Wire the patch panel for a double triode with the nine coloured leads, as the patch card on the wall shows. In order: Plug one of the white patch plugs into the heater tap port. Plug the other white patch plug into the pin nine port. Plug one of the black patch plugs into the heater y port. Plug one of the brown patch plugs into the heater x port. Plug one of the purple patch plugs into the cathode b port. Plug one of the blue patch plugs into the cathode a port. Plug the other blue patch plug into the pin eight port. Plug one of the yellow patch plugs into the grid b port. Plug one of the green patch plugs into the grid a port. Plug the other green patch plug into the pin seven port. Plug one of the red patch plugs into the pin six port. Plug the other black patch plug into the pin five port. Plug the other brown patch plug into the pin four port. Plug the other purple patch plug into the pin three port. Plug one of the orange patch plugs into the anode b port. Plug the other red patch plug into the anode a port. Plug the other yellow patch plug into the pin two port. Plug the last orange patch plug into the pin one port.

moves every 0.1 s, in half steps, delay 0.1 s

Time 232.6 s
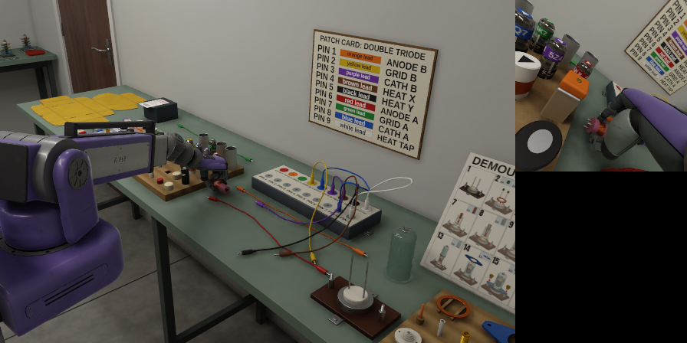C526 R468671579521597512584476548006t516527622i516565623m507532571r492528565l483531557e429622533

hold
hold
Rt501507499i500492499m500500499r500501499
Rt500502500i500497500r500500499
Rt500499500i500501500m500500501r500499500
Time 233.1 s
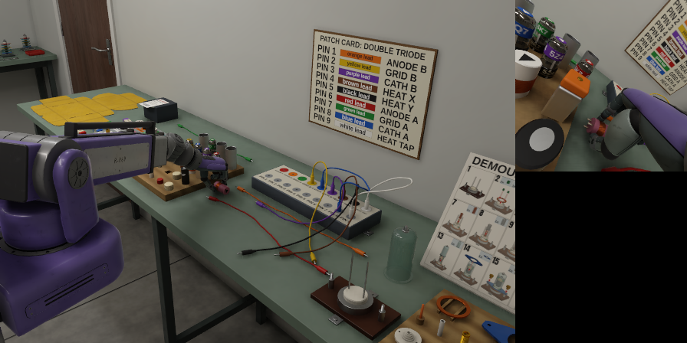C526 R468672579521597512584476548007t516527622i515565623m507532570r492528565l483531557e429622533

Rm500500501r500499500
Rt500500499i500502500
Rt500499500
Rt500497500i500503500
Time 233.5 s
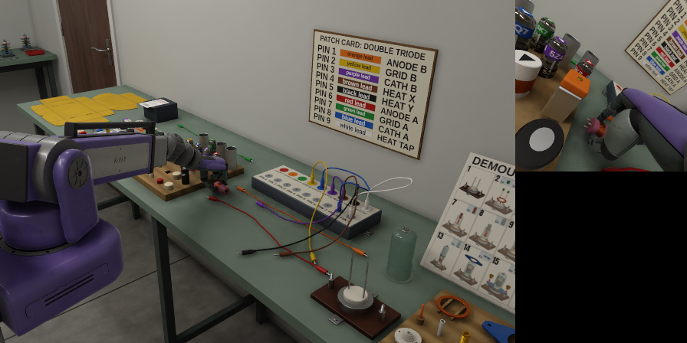C526 R468672579521597512584476548009t516525622i516567623m507532571r492527565l483531557e429622533

Ri500504500m500500502r500501501l500500501
Rt500498500i500504500m500501507r499501505l499501504
Rm500501506r499501506l500500506
Ri500502500m500503511r499502509l500500509
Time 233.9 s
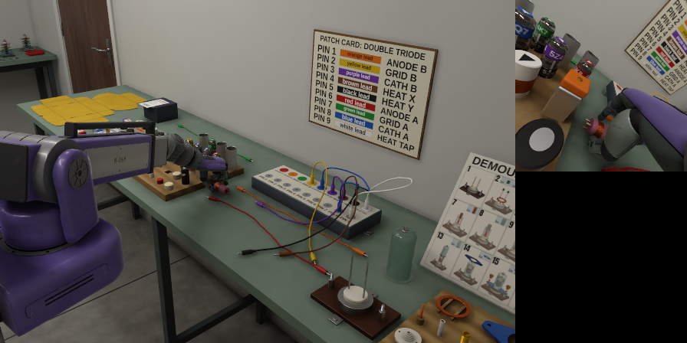C526 R468672579521597512584476548014t515523622i516571623m507532575r492528568l482532559e429622533

Rr500503506l500500506
R502500498500500502500i499501500r500502505l499501504
R504498494504498508500m500501503r500501503l500501502
R508496492508494518500m499501503l500501505
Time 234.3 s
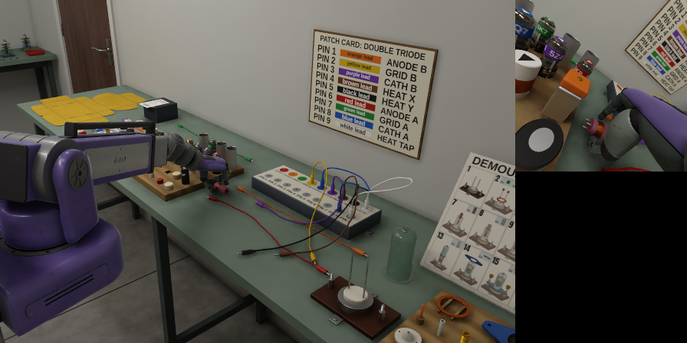C526 R468672579520597512584477548016t515523622i515572623m507535584r492531576l482532566e429622533

R510496490513488528500
R512496490517486534500
R514498488519484538500
R514498490519482542500
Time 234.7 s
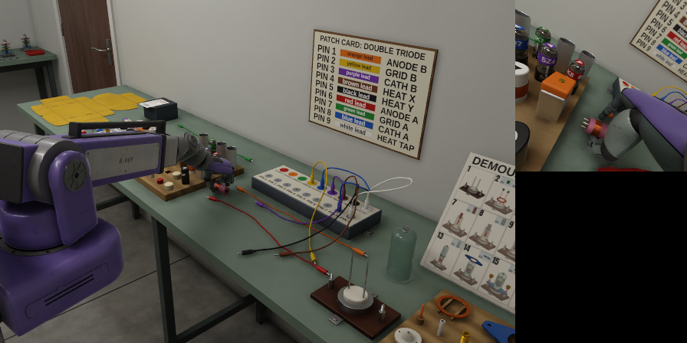C526 R469672577499598522584489553016t515523622i515573623m506536587r491531578l482532570e437619527

R514500490521482542500
R514502492521482544500
R514502492521484542500
R514502492519484538500
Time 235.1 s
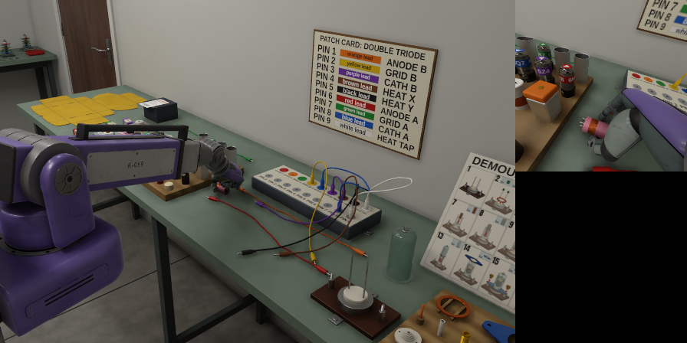C526 R471672576467589532577505563016t516523622i515573623m506536587r491531578l482532570e453620520

R510504492515486532500
R508504494513490524500
R504502496508494514500
hold
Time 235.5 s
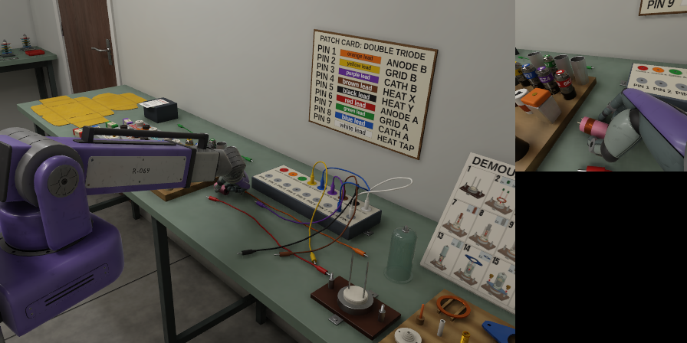C526 R472673576448577538570513570016t515523622i515573623m506536587r491531578l482532570e465624516

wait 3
Rt499501500i500499500
hold
Rt499503500i500496500
Rt500504500i500494500
Rt500504500i500494499
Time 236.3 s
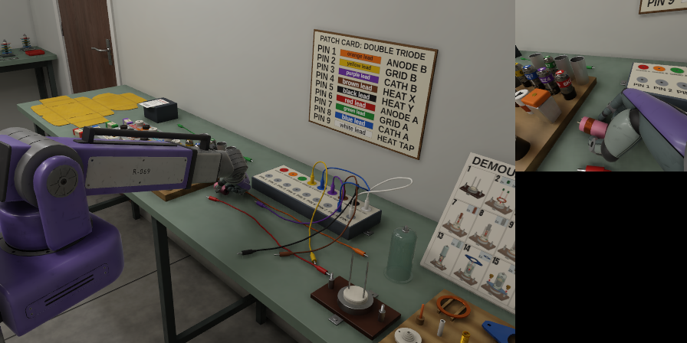C526 R472673576447576537569514571015t515524622i515571623m506536587r491531578l482532570e466625516

Rt500504500i500494499
Rt500504500
Rt500503499i500499500
Rt501507497i501495499m501499497r500500497l501500498
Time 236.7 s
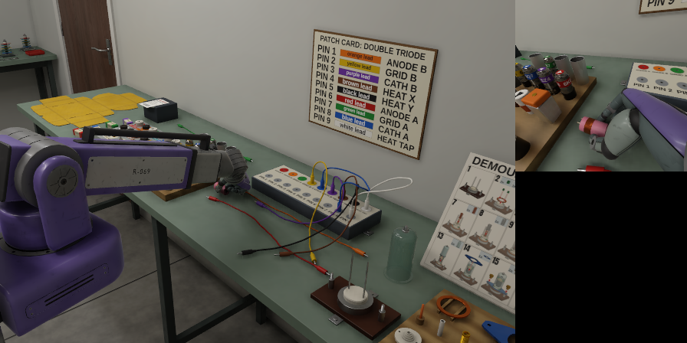C526 R472673576447576537569514571009t515527622i515566622m506536587r491531578l482532570e466625516

Rt502511496i502489498m501498496r500499496l501499496
Rt501510497m501498496r500499496l502499496
Rm500498496r500499496l502499496
Rm500498496r500499496l502500496
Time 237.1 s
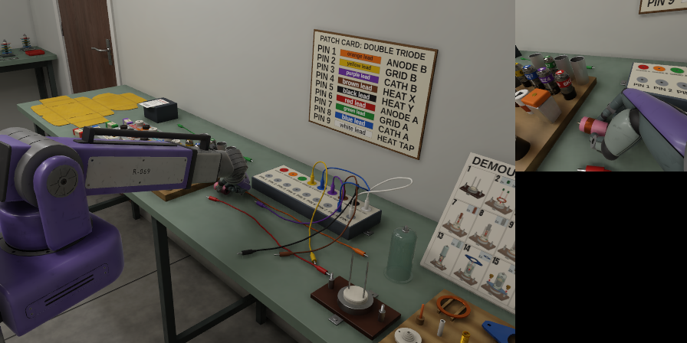C526 R472673576447576537569514571006t515529621i516565623m507534584r492530575l482532567e466625516

Ri501490498m500498496r500499496l501499496
Rm500499496r500499496l501499496
Rm500499496r500499496l500499496
Rm500499496r500499496
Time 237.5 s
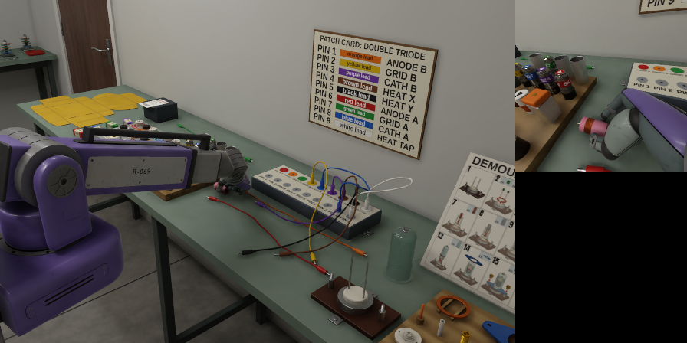C526 R472673576447576537569514571005t515528621i516565623m507532579r492529571l484530562e466625516

R500496498t502510497m500499496r500499496l500500498
R500482498m500499496r500500496l500501498
R502464498
R502438500
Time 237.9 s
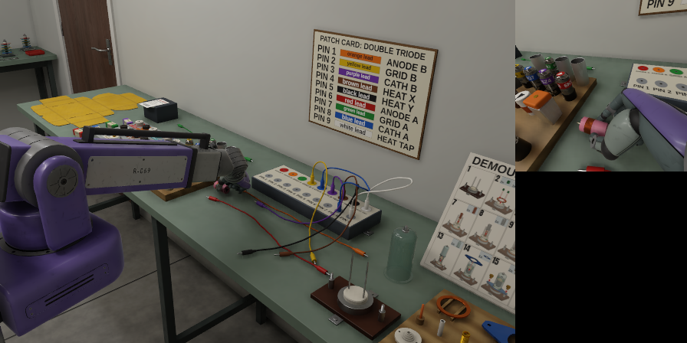C526 R472671576447576537569514571005t515528621i516565623m507531574r492528567l483531558e466624516

R500420502500498498500m500501498r500500497
R494404508498490484500
R486402514497480470500
R476412521497472458500m500501498
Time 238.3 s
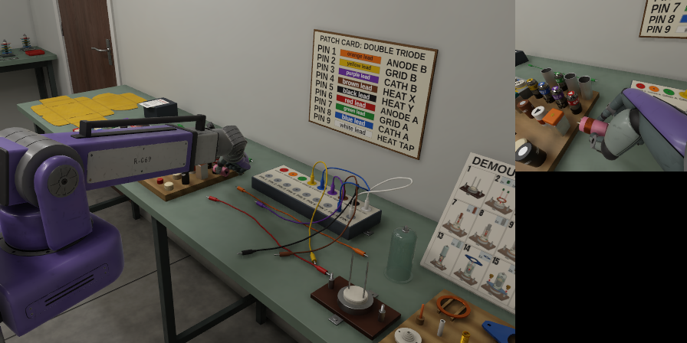C526 R471655577451580534567510574005t516528621i516565623m507532572r492528565l483531557e465611517

R467428527495468450500
R459446533495466446500
R455458533495466444500
R453470533495464446500
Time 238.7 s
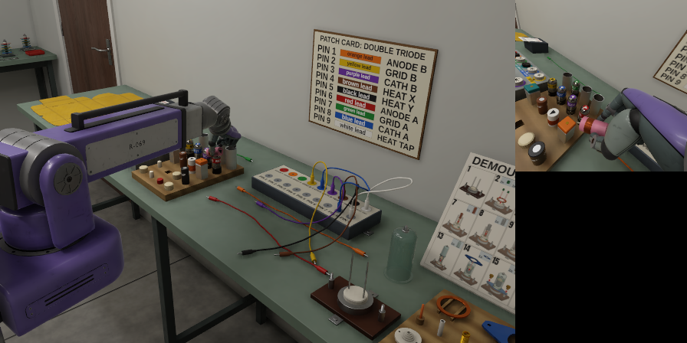C526 R465642582476594523549492587006t516528621i516565623m507533570r492528565l483531557e456596523

R451474533495464446500
R451482531495466446500
R449484529495466444500
R447488527495466446500
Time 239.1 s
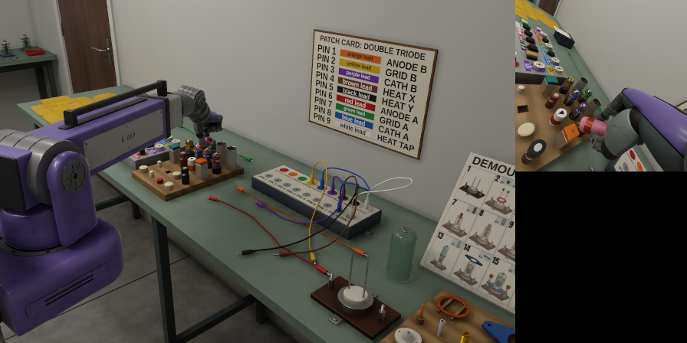C526 R457637589509598517521482596006t516528621i516565623m507533570r492528565l483531557e442592529

R445490527495464446500
R443494525495464446500
R441496525495466444500
R437500525495466446500
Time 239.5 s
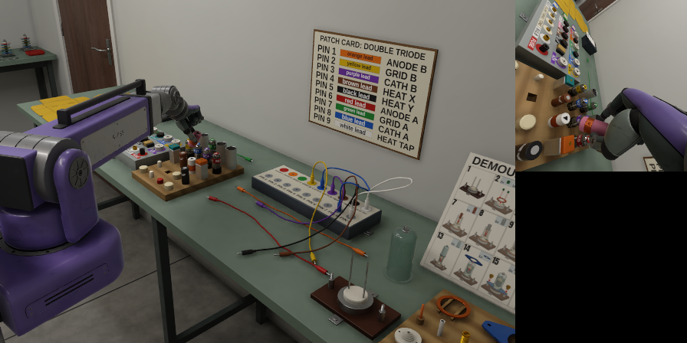C526 R447636595542589520489483598006t516528621i516565623m507533570r492528565l483531557e428592533

R429504524495466446500
R419514524495468450500
R413524524495472458500
R424548516497482474500
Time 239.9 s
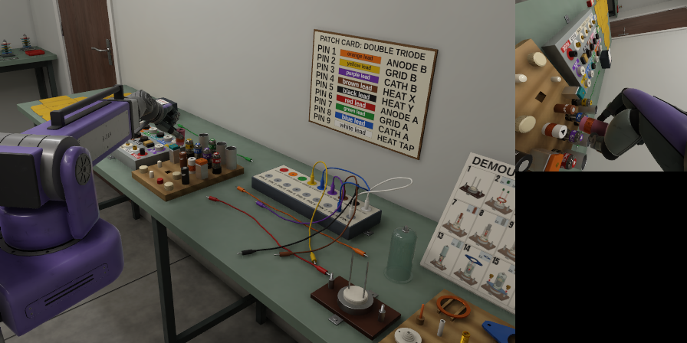C526 R432637601566569529463496593006t516528621i516565623m507533570r492528565l483531557e412597535

R442566509
R466574499
R484568494
R496554494
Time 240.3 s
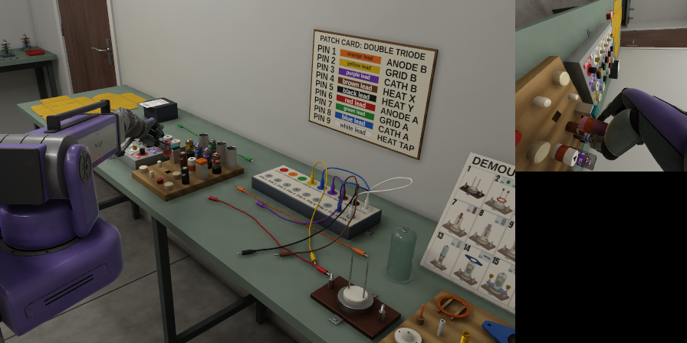C526 R422650602570564532458500591006t516528621i516565623m507533570r492528565l483531557e401608537

R498538496
R500520498500500500500t500509498
hold
hold
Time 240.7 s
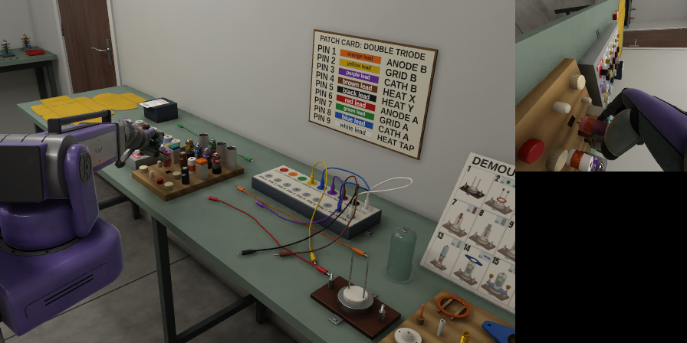C526 R421657602570564532458500591006t515528621i516565623m507533570r492528565l483531557e400615537

Rt501511497i501489498
hold
R500500498
R500504498
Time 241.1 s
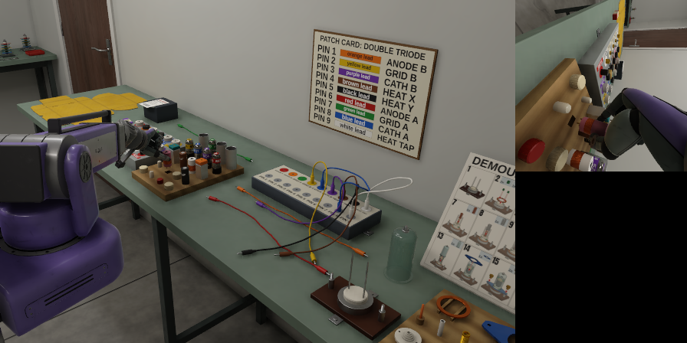C526 R421657602570564532458500591005t515528622i515564623m507533570r492528565l483531557e400615537

R500508498
R500510498
R500510498
R500508498
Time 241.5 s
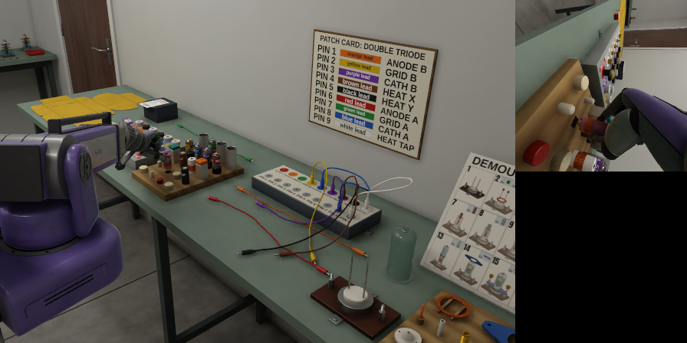C526 R421659602570564532458500591006t515528622i515564622m507533570r492528565l483531557e400617537

R502506498
R502506498
R500506498
R500506498
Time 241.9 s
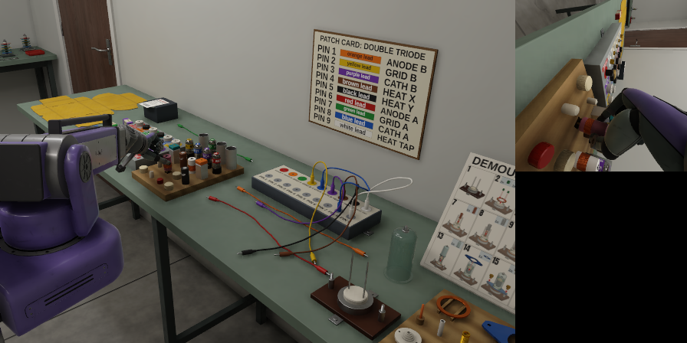C526 R421661602570564532458500591006t515528622i515564622m507533570r492528565l483531557e400618537

R500504498
R502504498
R502504498
R500504498
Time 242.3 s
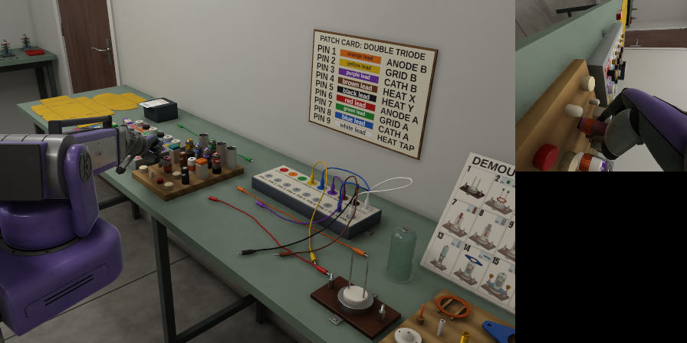C526 R421662602570564532458500591006t515528622i515564622m507533570r492528565l483531557e400620537

R500502498
R500502498
R502502498
R502502498
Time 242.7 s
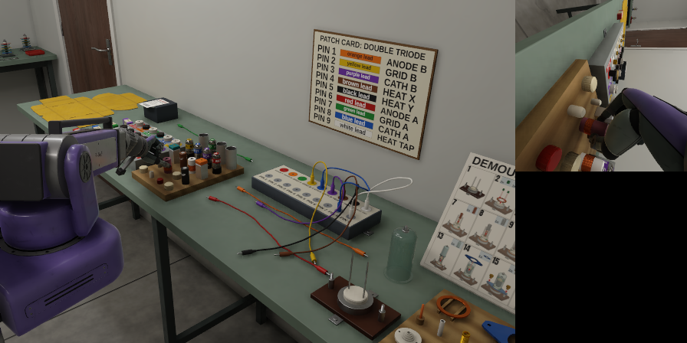C526 R421663602570564532458500591006t515528622i515564622m507533570r492528565l483531557e400620537

hold
R500498498
hold
Rt503512497
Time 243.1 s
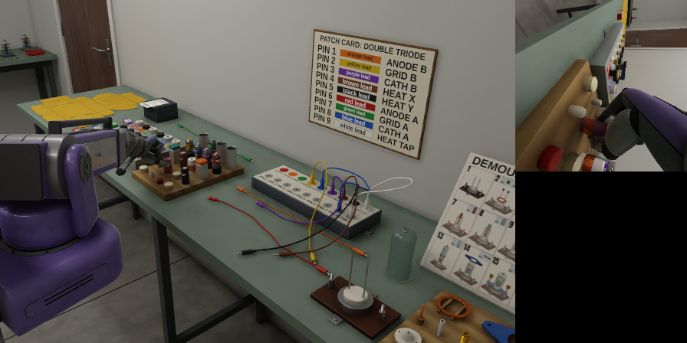C526 R421663602570564532458500591005t514528622i515564622m507533570r492528565l483531557e400621537

hold
hold
hold
R502498498
Rt503509498i501493499
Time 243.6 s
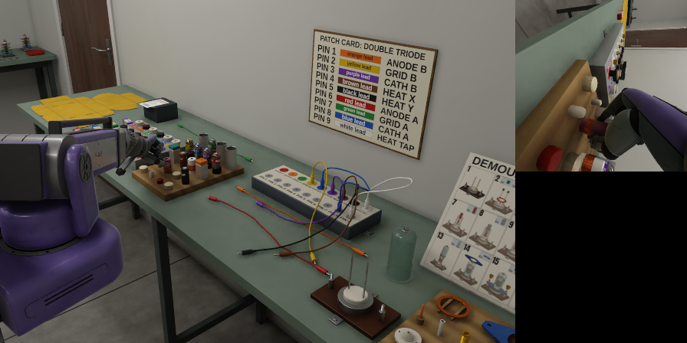C526 R421663602570564532458500591006t514528622i515564622m507533570r492528565l483531557e400621537

Rt501503499i500498499r500500499
Rt499500500i500501500r500500499
Rt500499500r499500500
Ri500501500r499500500
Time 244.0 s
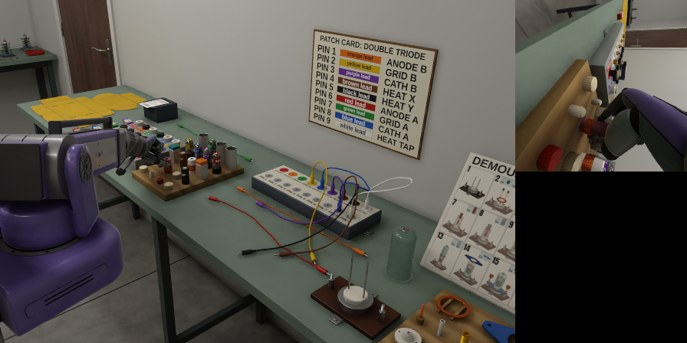C526 R421663602570564532458500591008t514526622i515565623m507533570r492528565l483531557e400620537

Rt500499500i500501500r500500499
Rt500497500i499503500r500500499
Rt500493500i499509500m500500504r500500503l500500504
Rt501492500i500510500m500501506r500501506l500500505
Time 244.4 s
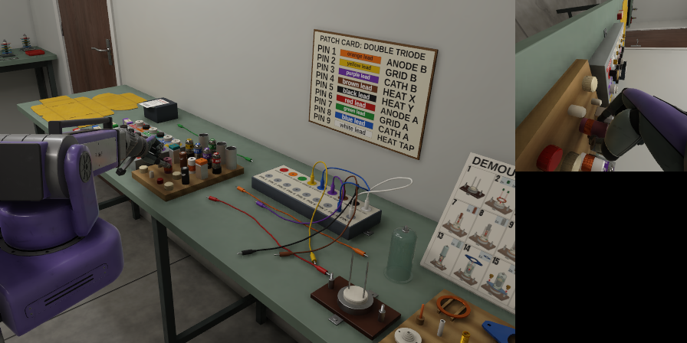C526 R421663602570564532458500591011t514524622i515567623m507533570r492528565l483531557e400620537

Rt501495500m500502511l500501510
Rm500501506l500500505
Rt500501500i500501500m499500507r500501503
R500498498t500501500m499502507r499501503l500500502
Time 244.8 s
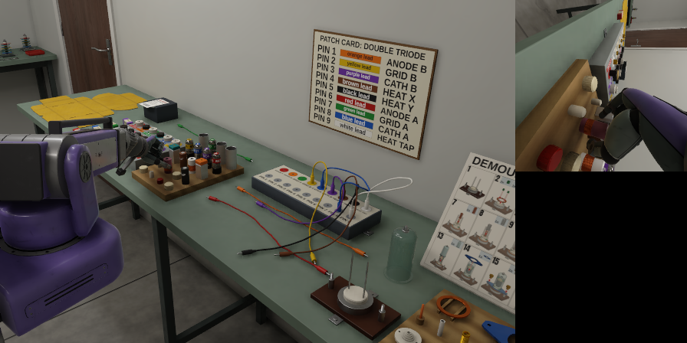C526 R421663602570564532458500591022t515518622i515576623m507534580r492529572l482531564e400621537

R496492496
R490486494m500501503r500501503l500501502
R482474490m500501502r500501503l500501502
R474466487r500501503l500501502
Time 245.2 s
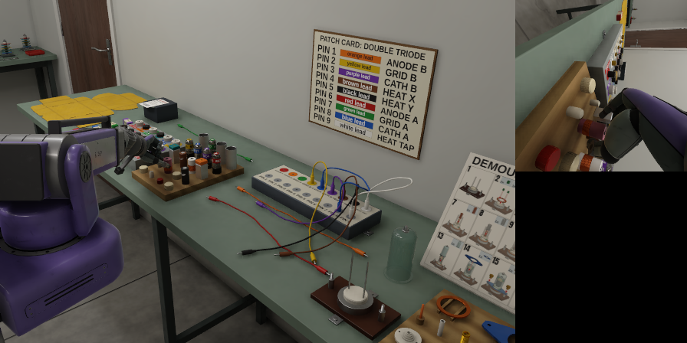C526 R420662601570564532458500591022t515519622i515577623m506535586r491531575l482531566e399620537

R470458485l500501504
R472454483
R476452485
R482458490
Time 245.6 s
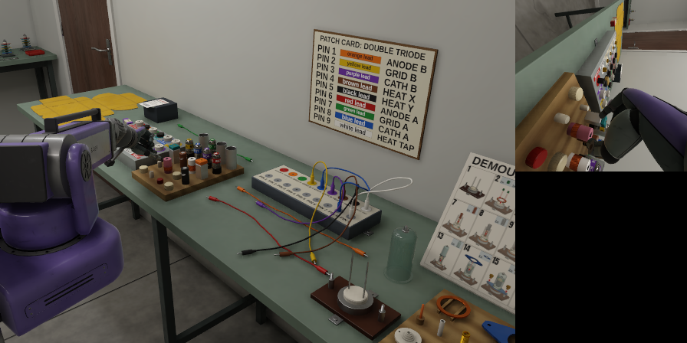C526 R414653598570564532458500591022t515519622i515577623m506536587r491531578l482532570e395613534

R490472494
hold
hold
hold
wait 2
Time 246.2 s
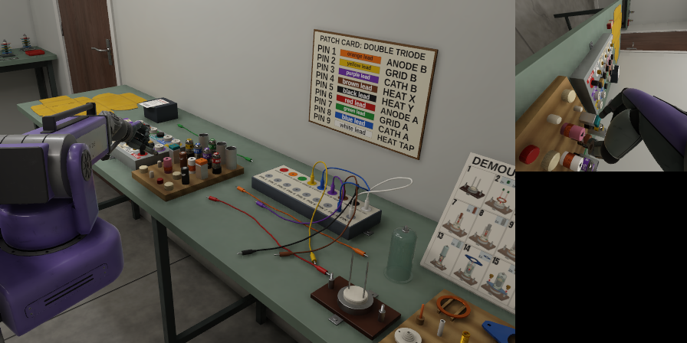C526 R412649597570564532458500591022t515519622i515576623m506536587r491531578l482532570e393609532

Rt500497501i500504500
Rt500488501i500513499
Rt500478501i500521497
Rt500475500i500522496
Rt500481499
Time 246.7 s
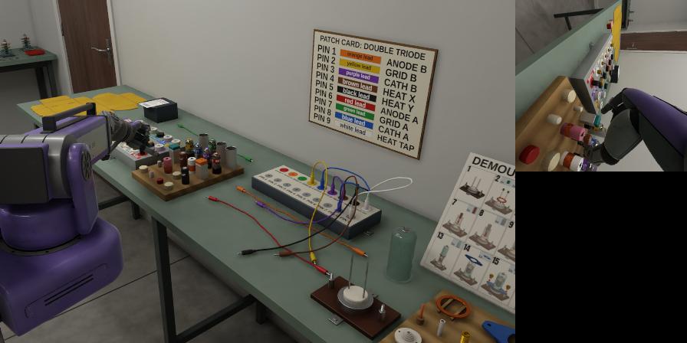C526 R412649597570564532458500591045t515504624i515592621m506536587r491531578l482532570e393609532

Ri500508498
hold
hold
R500474498t500502500i500498501
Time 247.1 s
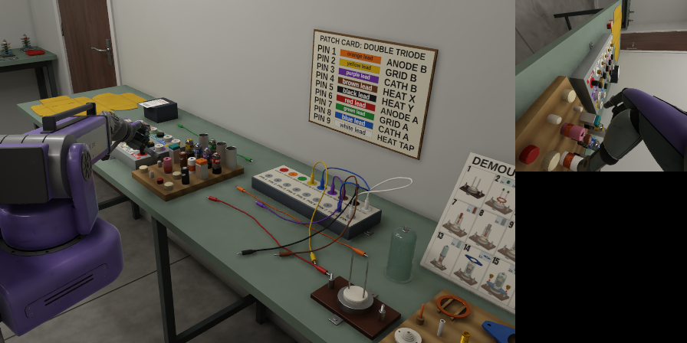C526 R412649597570564532458500591065t515490622i515603619m506536587r491531578l482532570e393609532

R504452502500502504500t500506500i500495502
R522442522504516520500t500509500i500492503
R541452543509532538500t500510500i500491503
R553476555509544550500t500509499i500491501
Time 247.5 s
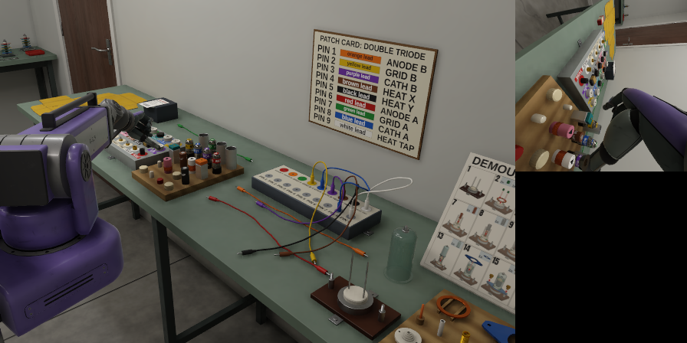C526 R414641600566570528465495593055t515497622i515597620m506536587r491531578l482532570e394602534

R557498559505550554500t500510494i500490493
R557508557503552554500t500511488i500490488
R557510551505554554500t500510487i501490484
R559506547505556552500t501509489i501490489
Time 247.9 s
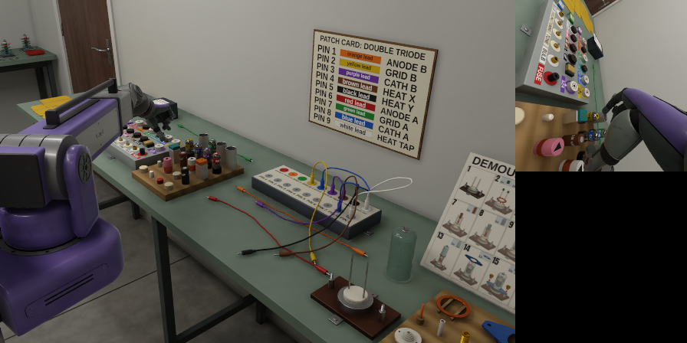C526 R425641612542590512503486599035t515510614i515584613m506536587r491531578l482532570e404597551

R561504545505556548500t501509493i501489494
R565500545505558546500t502510495i502489498
R571498546505560544500t502510497i501495500
R579496548505560540500i501495500
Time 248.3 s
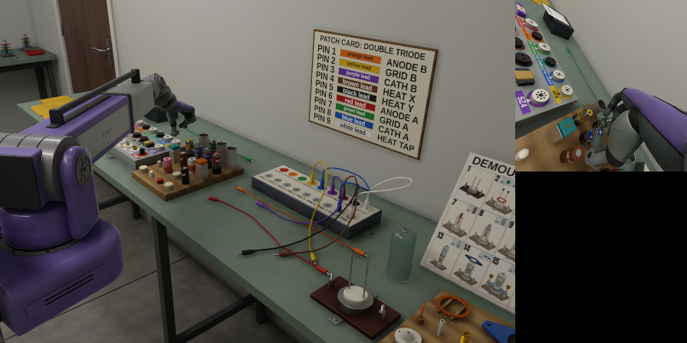C526 R436643621512599503546492588017t517522605i517571605m506536587r491531578l482532570e416594566

R585496550505558536500t500504499i500496500
R573496542503546526500t500502500
R557498531502530516500
R532498517502516508500
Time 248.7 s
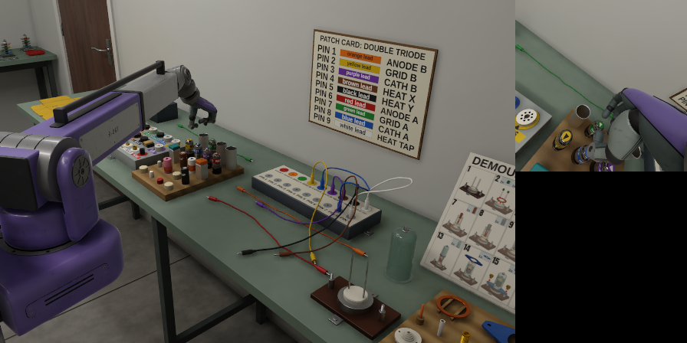C526 R451642631490599505575504566009t517527604i518567605m506536587r491531579l482532570e431591581

Rt500501499i501496499m500500499r500499498l501500500
Rt500499500i500499500m500501500r500500499l500500501
Rt500499500m500501500
R500498498t500501500m500500501
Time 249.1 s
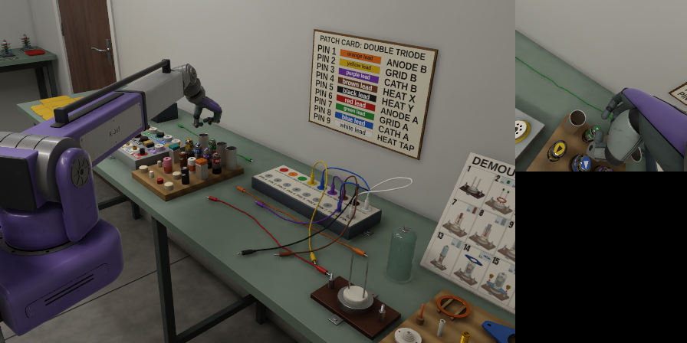C526 R453642633488599507578505562008t517528604i518565605m506536586r491531578l482532570e434591584

Ri500501500 B501502500
B505508500
B511517500
B517527500
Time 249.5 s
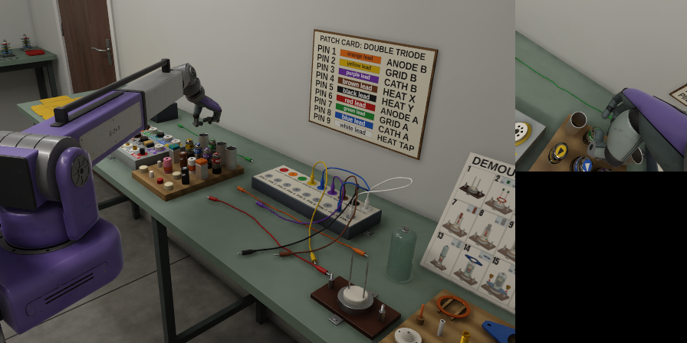C526 R452642635488599507578505562007t517529604i518566605m506536587r491532578l482532570e434591586

B522535501
B526542501
B529547500
B532552500
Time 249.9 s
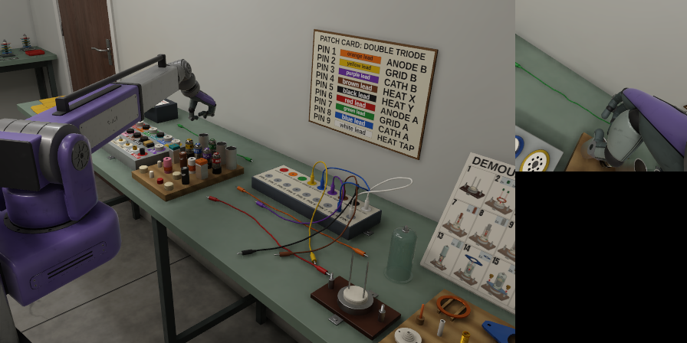C526 R446642653488599507578505562007t517529604i518566605m506536587r491532578l482532570e428591602

B534556501
B536558501
B536557501
B535556500
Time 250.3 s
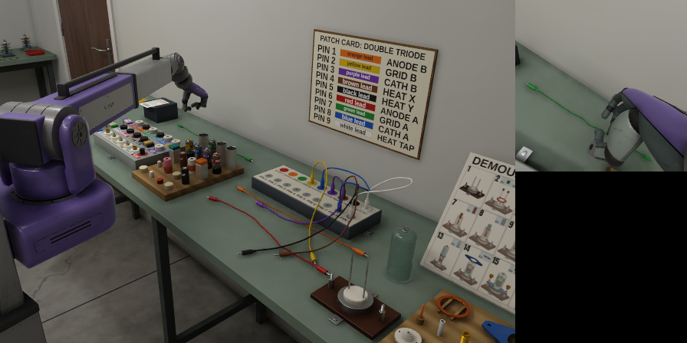C526 R436643680488599507578505563007t517529604i518566605m506536587r491532578l482532570e419591628

B532553500
R500494494500500500500 B530549501
B527543501
R502496496 B523536500
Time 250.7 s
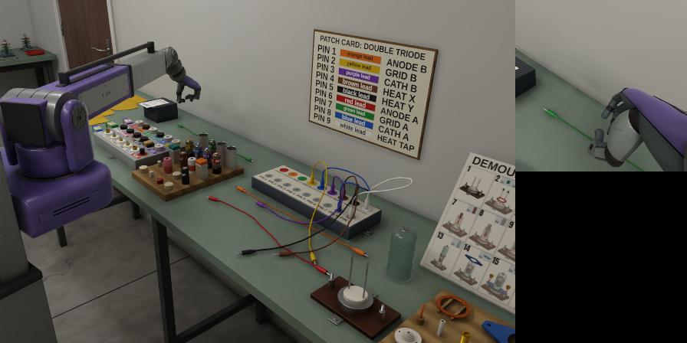C526 R427643705488599506578505563007t517529604i518566605m506536587r491532578l482532570e410591654

B518529500
B512520500
B507511500
hold
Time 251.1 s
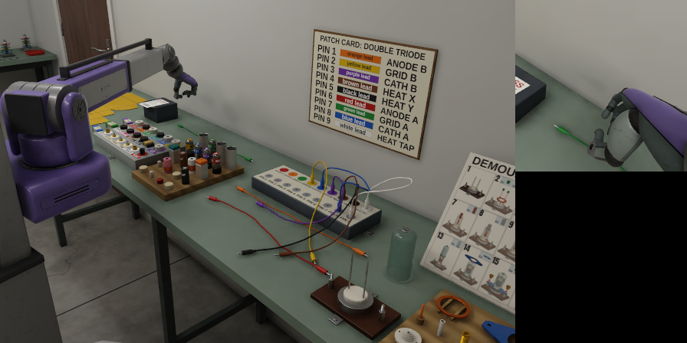C526 R423643717488599506578505563007t517529604i518566605m506536587r491532578l482532570e405591668

hold
hold
hold
R494514506
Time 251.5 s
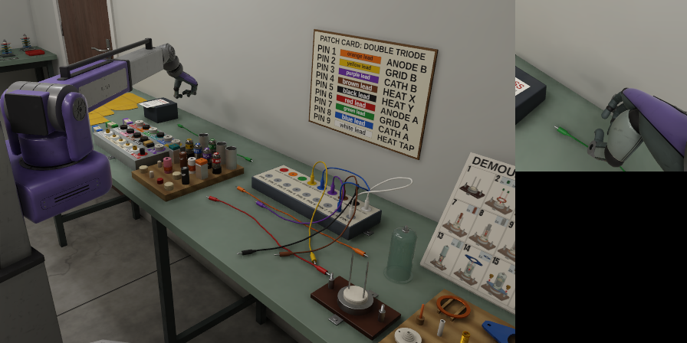C526 R423642717488599506578505563007t517529604i518566605m506536587r491532578l482532570e405591669

R490532512498498500500
R482554520
R477570525500498500500
R473578529504498500500
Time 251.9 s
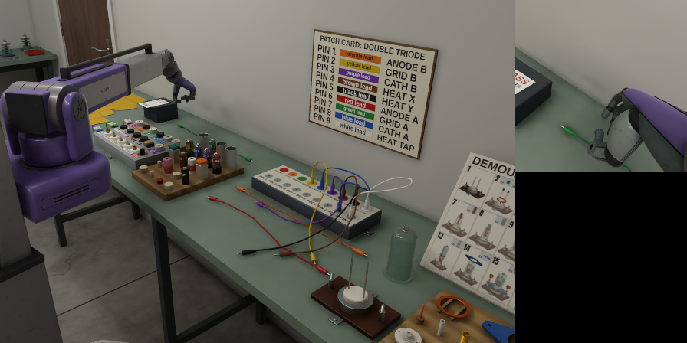C526 R421650721488599505577506563007t517529604i518566605m506536587r491532578l482532570e403596672

R475584527
R480584522
R486580514
R494564506
